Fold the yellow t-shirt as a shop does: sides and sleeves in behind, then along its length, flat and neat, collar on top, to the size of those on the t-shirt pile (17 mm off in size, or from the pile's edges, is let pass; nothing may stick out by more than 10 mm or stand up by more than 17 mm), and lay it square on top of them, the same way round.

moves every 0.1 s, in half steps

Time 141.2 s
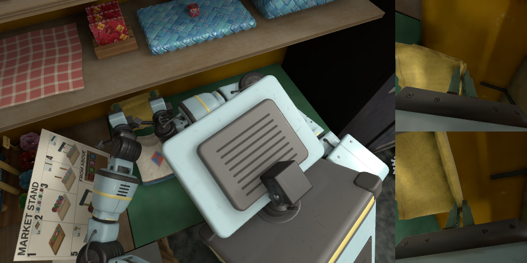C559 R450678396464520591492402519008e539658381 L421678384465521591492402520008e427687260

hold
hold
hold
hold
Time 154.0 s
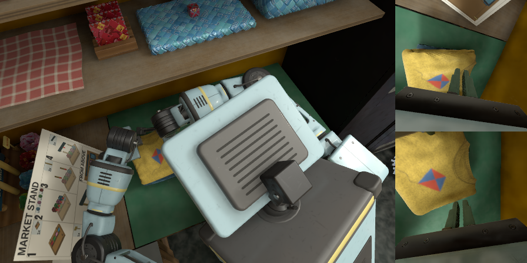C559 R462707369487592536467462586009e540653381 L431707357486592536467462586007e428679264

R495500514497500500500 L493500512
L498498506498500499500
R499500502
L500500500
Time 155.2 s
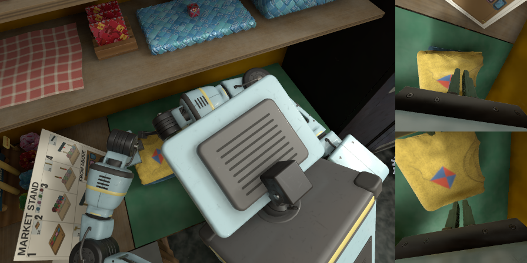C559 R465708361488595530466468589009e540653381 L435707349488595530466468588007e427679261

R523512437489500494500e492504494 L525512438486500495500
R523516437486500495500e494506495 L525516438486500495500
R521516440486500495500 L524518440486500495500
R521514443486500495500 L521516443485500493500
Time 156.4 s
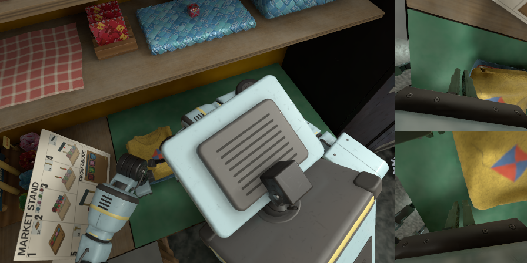C559 R475726334500600501464499593009e537666381 L445725321499600501464499593007e423683247

R501532498 L501530498
R502524501 L501524498498500499500
R500516500 L501516498
R500510500 L500512500
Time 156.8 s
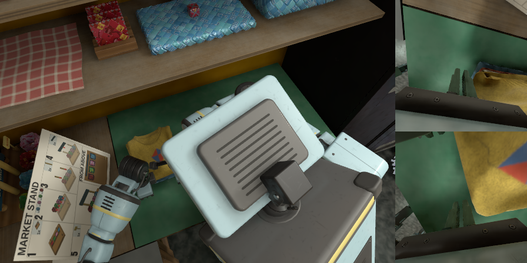C559 R475731334500600500464500593009e537669381 L445730321500600500464500593007e424685247

R499504502 L499506502
R500502503498500499500 L499502504
R498500506 L499500507
R497500508 L497500510
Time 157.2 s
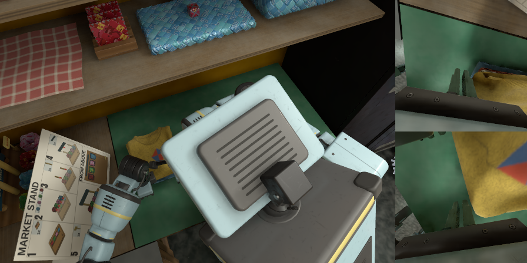C559 R475731335500600500464501593009e537670381 L445731322500600500464500593007e424686248

R498500509 L496500512
R498500509 L496500512
R497500510 L495500514
R497500510 L496500515
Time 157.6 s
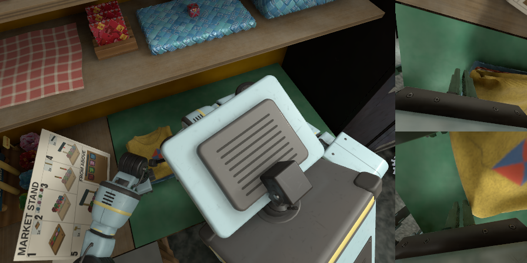C559 R474731337500600500464501593009e538670382 L444731325500600500464500593007e424686251

R497500510 L496500512
R498500509 L497500510
L498500509
R500500503
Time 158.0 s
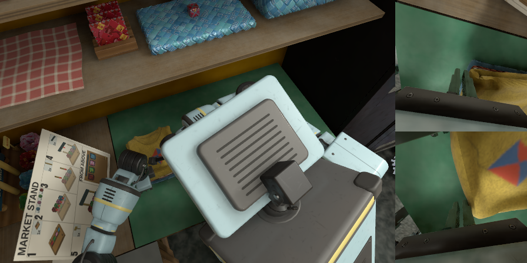C559 R474731338500600500464501593009e538670382 L443731327500600500464500593007e425686253

L499500502
hold
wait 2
R500498497 L502498497
R502496494 L502494494
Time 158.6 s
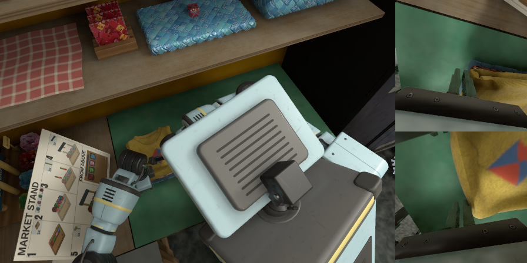C559 R474731338500600500464500593009e538670382 L443731327500600500464500593007e425686253

R505490491 L503488490
R506482489 L503482487
R508468493503500502500 L499470489502500501500
R507458501506500502500e504464501 L492458494506500502500
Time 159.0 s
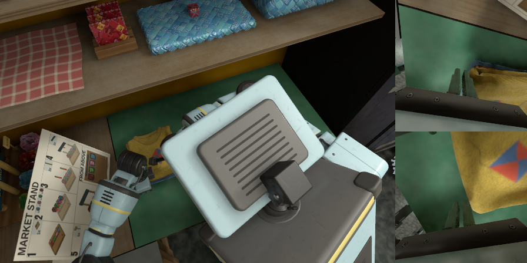C559 R475727336499600501464499593009e538668382 L444726325500600500464500593007e424684251

R508454509509500502500 L484454501510500503500
R508456516512500504500 L478458506512500504500
R505466536514500505500 L467468520512500504500
R499474557514500505500 L458474538514500505500
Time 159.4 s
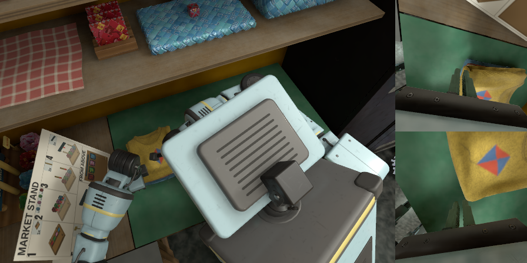C559 R477718341496600509464490593009e541660383 L439717326497600509464490593007e423680248

R495484569514500505500 L454484550514500505500
R492490572514500505500 L453490555514500505500
R491494571515500504500 L454494556515500507500
R488498571516500505500 L458498558517500508500
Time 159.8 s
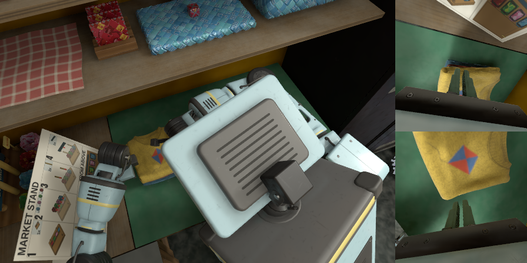C559 R475715356493598519465479591009e545658387 L429715338493598519465480591007e424679253

R486500570515500507500e515490509 L459500559515500507500
R485500569514500505500 L461500561514500505500
R484500566510500503500 L464500560512500504500
R484504561508500503500 L467504556509500505500
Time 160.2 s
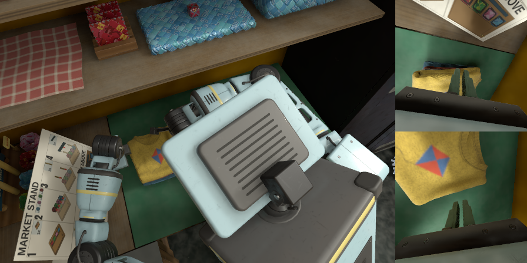C559 R472715371489595529466469589009e548657389 L420714351489595529466469589007e426680260

R487512553506500502500 L471512548
R489518544 L475518542503500502500
R492518534502500501500 L483520532
R494516524 L489518524
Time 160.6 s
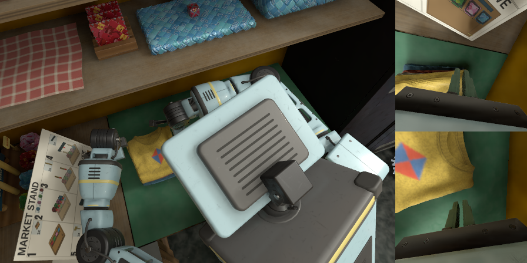C559 R469718381488594531466467588009e549660390 L415718360488594531466467588007e429680268

R496512515 L492512517
R497508508 L494506511
R498502503
R499500502
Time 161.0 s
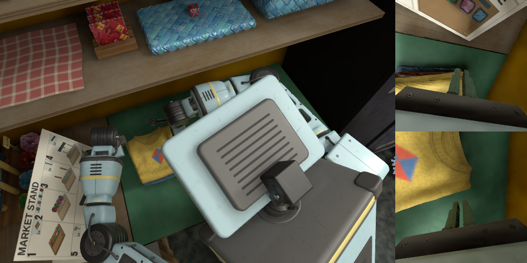C559 R468720383488594531466466588009e549661390 L413720363488594531466466588007e431681270

R500500500 L500500500
hold
L500502500
L500504500
L499508502
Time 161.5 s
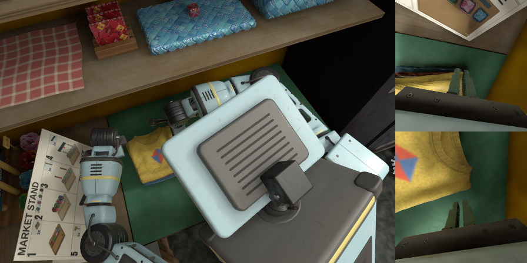C559 R468720383488594532466466588009e549661390 L413720363488594531466466588007e431681270

L499516504
L499522504
L499526504
L496530505
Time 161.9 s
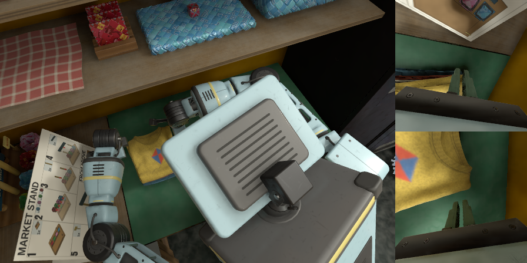C559 R468720383488594532466466588009e549661390 L413725364488594531466466588007e431683271

L498530506
L499528504
L502524504
L505522504
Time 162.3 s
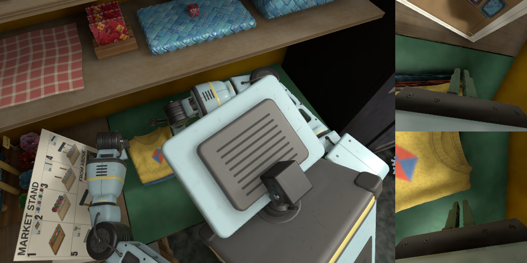C559 R468720383488594532466466588009e549661390 L413731365488594531466466588007e432686272

L508514503
L509504505
L512500504
L512500504
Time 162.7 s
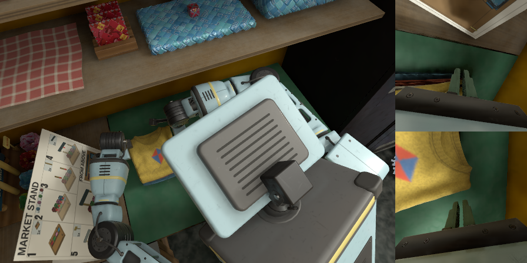C559 R468720384488594532466466588009e549661390 L415732366488594532466466588007e433687272

L512498504
L512494504
L512492504
L511492506
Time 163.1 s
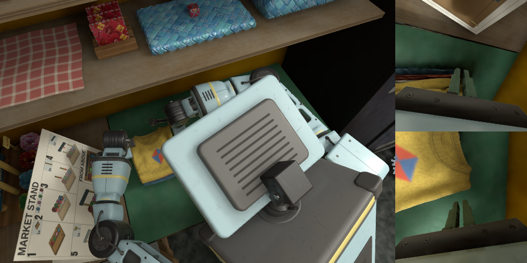C559 R468720383488594532466466588009e549661390 L418731367488594531466466588007e433686273

L509492505
L508494503
L506496502
hold
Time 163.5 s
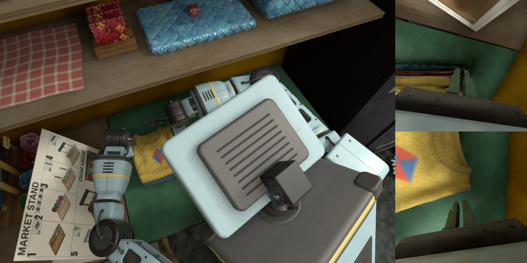C559 R468720383488594532466466588009e549661390 L419730368488594531466466588007e433686274

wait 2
L498500499
L494498498
L486498495
L481496493
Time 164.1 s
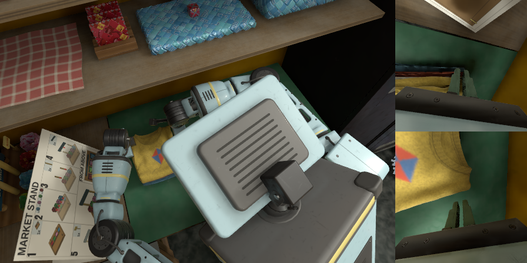C559 R468720384488594532466466588009e549661390 L418730367488594531466466588007e433686273

L479488491
L482478491
L491470493
L498464493
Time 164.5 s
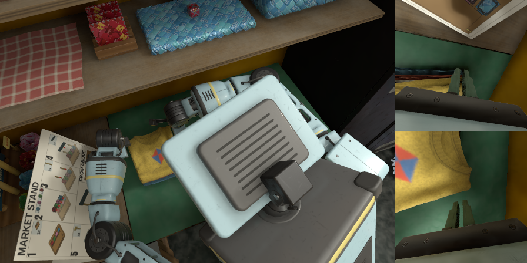C559 R468720383488594532466466588009e549661390 L414725365488594531466466588007e432683272

L502458494
L506460492e493478489
L512464494e493476492
L515470497500500500500
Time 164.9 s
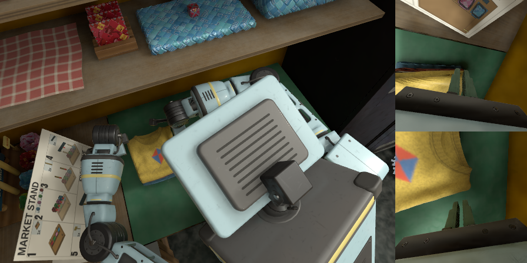C559 R468720383488594531466466588009e549661390 L416717364488594532466466588007e431679271

L514478498
L511486499
hold
hold
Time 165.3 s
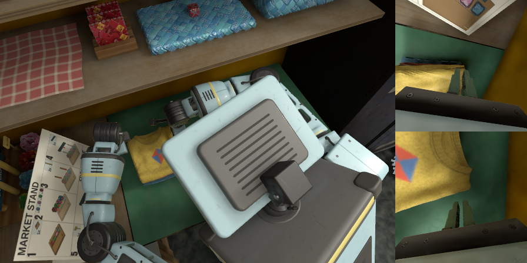C559 R468720383488594532466466588009e549661390 L418713363488594532466466588007e430677270

hold
R497498500 L503500502
R494496501 L505500506
R490492500e491492493 L507502511
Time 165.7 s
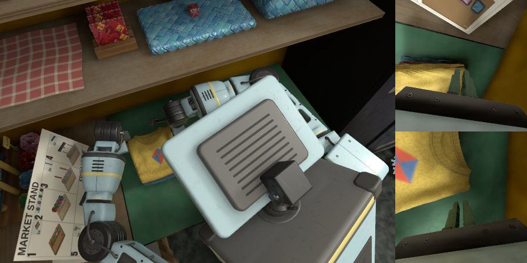C559 R468719384488594531466466588009e549661390 L419713364488594532466466588007e431677271

R486490499e487490490 L509504515
R482490501e484490488 L512508517
R479492501e484498488 L515512519
R474490500 L515510519
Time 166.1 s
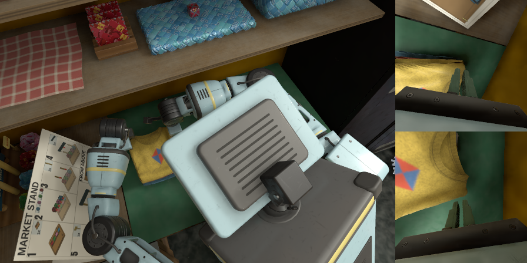C559 R463717384488594531466466588009e545659387 L422715368488594532466466588007e433677274

R474502500 L512516514
R472506501 L510518513
R473512499 L509522512
R480518500 L507524508
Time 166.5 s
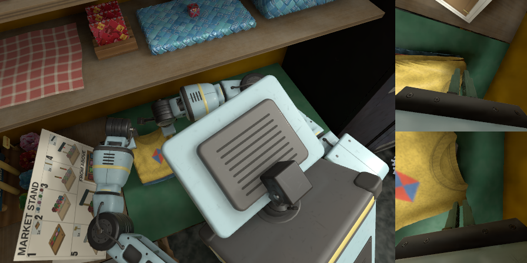C559 R457719384488594531466466588009e540661384 L424719371488594532466466588007e434679277

R487520500 L504524505
R494520501 L500522503
R499520502 L500520500
R500520500 L500516500
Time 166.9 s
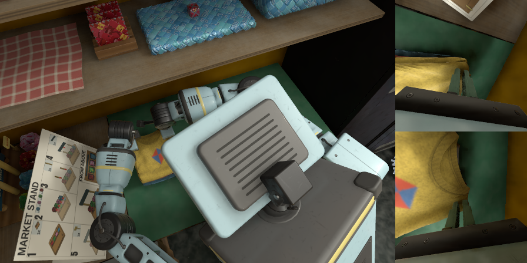C559 R456724384488594531466466588009e539664383 L424724371488594532466466588007e435682277

R500516500 L500512500
R500510500 L500508500
R500506500500500500497 L500506500
R500504500
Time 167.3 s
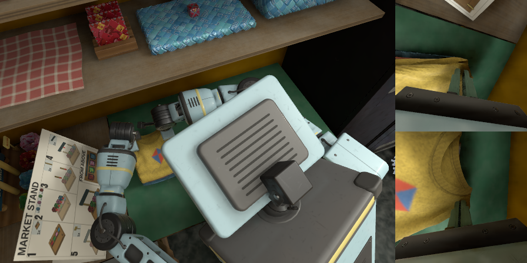C559 R456726384488594532466466588002e539665383 L424726372488594532466466588007e435683277

R500502500500500500507
hold
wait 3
R500502500 L500502500
R500504500 L500504500
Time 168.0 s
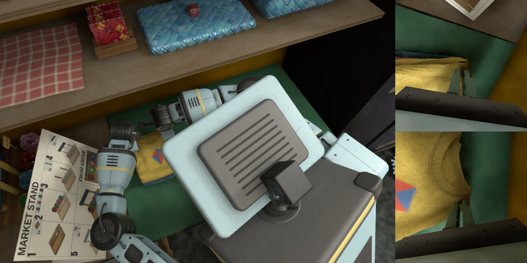C559 R456726384488594532466466588008e539666383 L424726372488594532466466588007e435683277

R500506500 L499506502
R499506502 L498506503
L499504504
R498504503 L498504506
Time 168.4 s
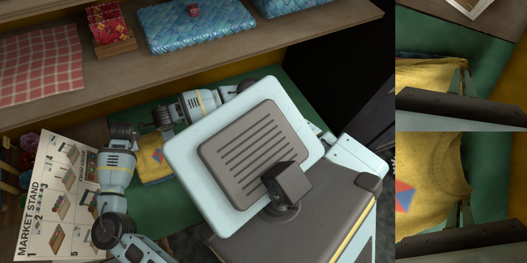C559 R456726384488594532466466588008e539666383 L424726372488594532466466588007e435683278

R499504504 L497504508
R499502504 L495504509
R498502506 L497504508
L498504506
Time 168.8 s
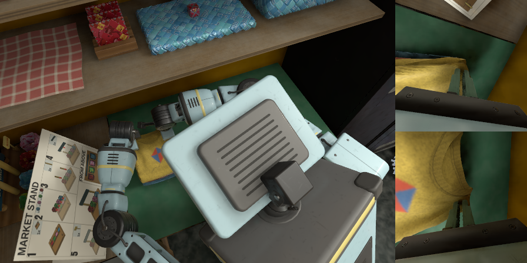C559 R456727384488594531466466588008e539666383 L424726373488594531466466588007e436683279

L498504506
hold
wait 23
L499502502
R499498502 L499500502
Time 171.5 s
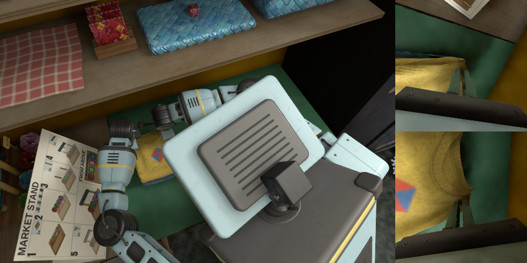C559 R456727385488594531466466588008e539666383 L423726374488594531466466588007e436682280

R499494502 L499494502
R500486500 L499486502
R502476497 L500476497
R505464486498500499500e501474498 L505462486498500499500
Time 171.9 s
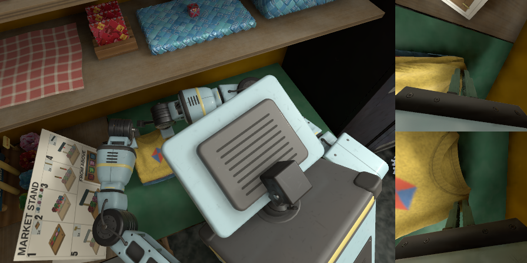C559 R456724385488594531466466588008e539665383 L423723373488594532466466588007e436681279

R510456475496500499500 L512454474494500498500
R515462461492500497500 L518462461492500497500
R520476455489500494500 L521476450491500495500
R523488447486500495500 L523488444486500495500
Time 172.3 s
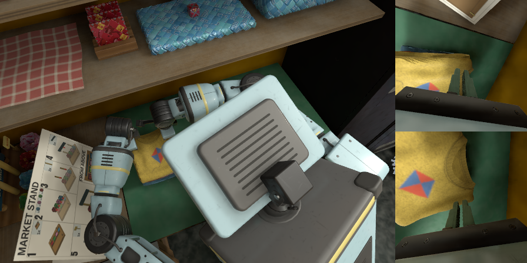C559 R459716377490596526465472589008e540660383 L427715365490596527466471589007e433678274

R524494446486500495500 L526494444486500495500
R524500446488500496500e505498504 L526498444486500495500
R523504447488500496500e505500504 L523504447486500495500
R517508458491500495500e502502501 L517508458489500494500
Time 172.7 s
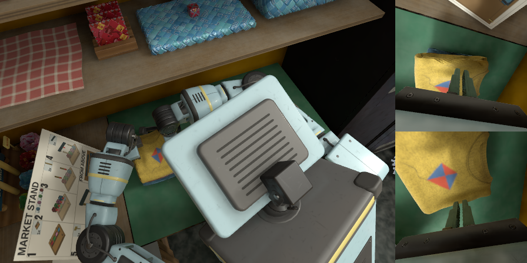C559 R465715365493598517465481592008e541660384 L432715353493598517465481592007e429678268

R513512470492500497500 L514512468492500497500
R507510481494500498500 L510512480494500498500
R504506488 L504508488
R502504494498500499500
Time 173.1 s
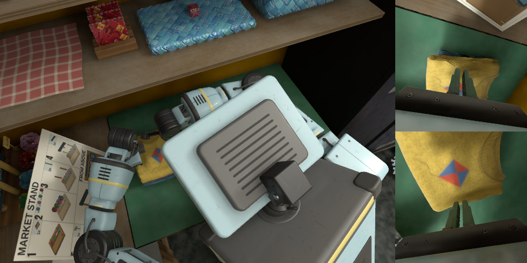C559 R467717360495599513465486592008e541661384 L434717348495599513464486592007e428679266

L501500498
hold
hold
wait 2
R500502500498500499512 L500502500498500499512
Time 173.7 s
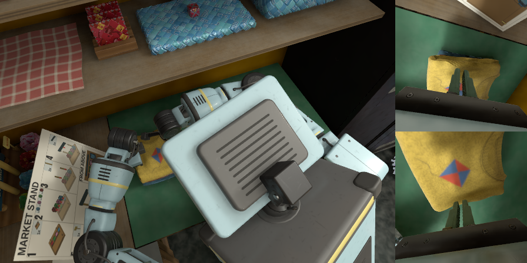C559 R467717360495599513464486592008e541661384 L434717348495599513464486592008e428679265

R500504500496500499500 L501504498497500498500
R501508498492500497500 L500508497492500497500
R502512497491500495500 L498512496490500497500
R502518497492500497500 L498516496491500498500
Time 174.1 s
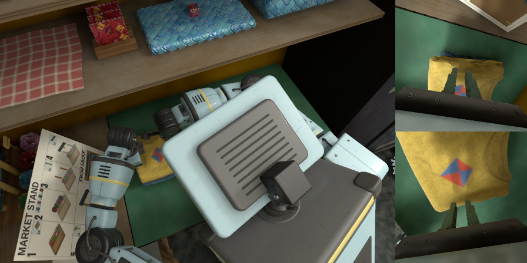C559 R467720359498600507464492593020e541663384 L434719347497600507464492593019e429679267

R502522497493500499500 L501522496492500497500
R501524498496500499500 L500524497
R500524500 L500524500
R500524500 L500524500
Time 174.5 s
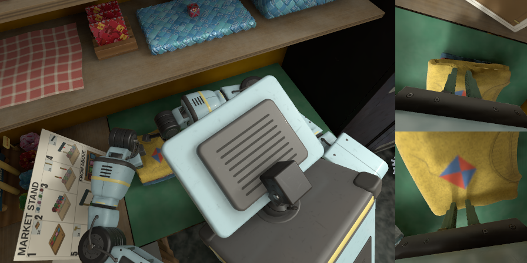C559 R467725359498600505464495593020e541667385 L434724347498600505464495593019e430681268

R500520500 L500522500
R500514500 L500516500
R500510500 L500510500
hold
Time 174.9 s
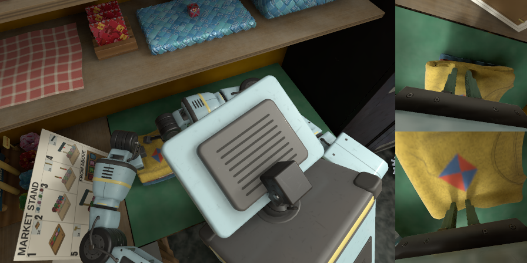C559 R467727359498600505464495593020e541668385 L434727347498600505464495593019e430683268

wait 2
R500500500 L500500500
R500496500 L500498500
R500490500 L501490498
R500484500 L500484497
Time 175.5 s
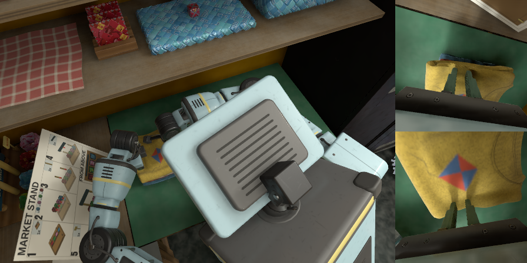C559 R467726359498600505464495593020e541668385 L434726347498600505464495593019e430683268

R501478498 L500480497
R501476496 L502476497
R503476490e501480498 L505476491
R507480485498500499500 L507478485498500499500
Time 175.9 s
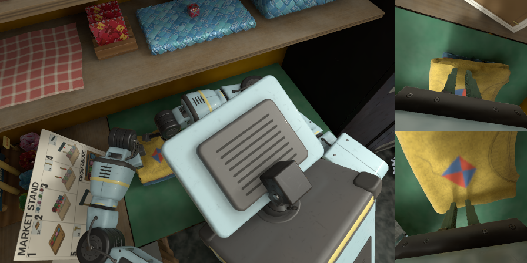C559 R468722358498600505464495593020e541665385 L435721346498600505464495593019e429680267

R508484476496500499500 L508482476496500499500
R512488469496500499500 L512490471496500499500
R513496467496500499500 L514498468496500499500
R512508469495500496500 L516508467495500496500
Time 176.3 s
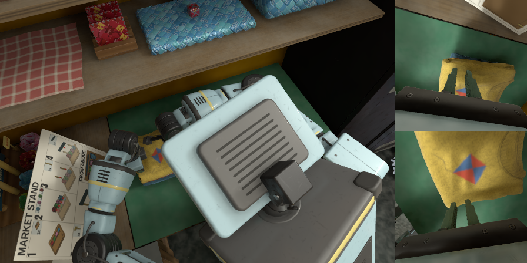C559 R470719352499600502464498593020e541664385 L437719339499600502464498593019e427680263

R508516476 L511516473497500498500
R505520484498500499500 L508520483
R503524492 L503522492498500499500
R501524498 L500524500
